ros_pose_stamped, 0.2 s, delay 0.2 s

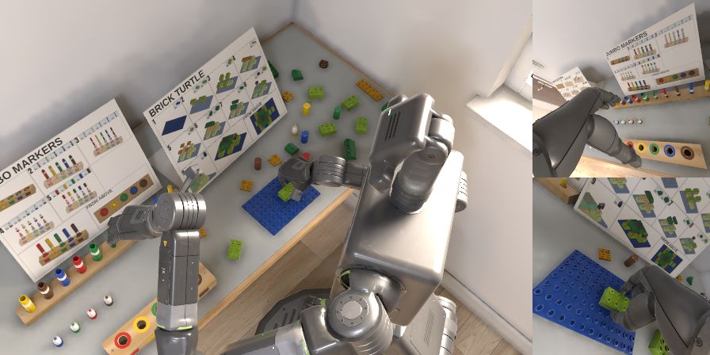R 253 -259 28, 2 2 -100, 89 -46 1, 15, tips 14 26 124, 15 66 125, 7 45 63, -10 42 56, -22 42 51. L 468 137 336, 0 0 -100, -100 0 0, 96, tips 15 12 123, 21 -106 124, 4 -106 125, -13 -107 122, -28 -104 102. Base. Camera 92 596 1455, 14 -51 -85, -95 -32 4
right_pose: {position: {x: 0.2532, y: -0.2587, z: 0.0279}, orientation: {x: -0.855, y: -0.519, z: -0.011, w: 0.002}}
right_gripper: {position: 0.0146}
right_thumb: {thumb_x: 0.0141, thumb_y: 0.0259, thumb_z: 0.1242}
right_index: {index_x: 0.0148, index_y: 0.0658, index_z: 0.1252}
right_middle: {middle_x: 0.0067, middle_y: 0.0451, middle_z: 0.0625}
right_ring: {ring_x: -0.0104, ring_y: 0.0425, ring_z: 0.0558}
right_little: {little_x: -0.0219, little_y: 0.0418, little_z: 0.0511}
left_pose: {position: {x: 0.4681, y: 0.1371, z: 0.3359}, orientation: {x: 0.707, y: -0.707, z: 0.000, w: 0.001}}
left_gripper: {position: 0.0960}
left_thumb: {thumb_x: 0.0151, thumb_y: 0.0120, thumb_z: 0.1231}
left_index: {index_x: 0.0211, index_y: -0.1057, index_z: 0.1242}
left_middle: {middle_x: 0.0040, middle_y: -0.1062, middle_z: 0.1253}
left_ring: {ring_x: -0.0125, ring_y: -0.1069, ring_z: 0.1215}
left_little: {little_x: -0.0281, little_y: -0.1044, little_z: 0.1022}
base: {forward: 0.0000, left: 0.0000, turn_left: 0.000}

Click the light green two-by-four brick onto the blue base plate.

right_pose: {position: {x: 0.2518, y: -0.2588, z: 0.0107}, orientation: {x: -0.854, y: -0.521, z: -0.009, w: 0.004}}
right_gripper: {position: 0.0000}
right_thumb: {thumb_x: 0.0175, thumb_y: 0.0568, thumb_z: 0.1132}
right_index: {index_x: 0.0204, index_y: 0.0368, index_z: 0.1134}
right_middle: {middle_x: 0.0067, middle_y: 0.0443, middle_z: 0.0631}
right_ring: {ring_x: -0.0107, ring_y: 0.0427, ring_z: 0.0554}
right_little: {little_x: -0.0215, little_y: 0.0418, little_z: 0.0511}
left_pose: {position: {x: 0.4676, y: 0.1377, z: 0.3360}, orientation: {x: 0.707, y: -0.707, z: 0.000, w: 0.001}}
base: {forward: -0.0001, left: 0.0000, turn_left: 0.000}
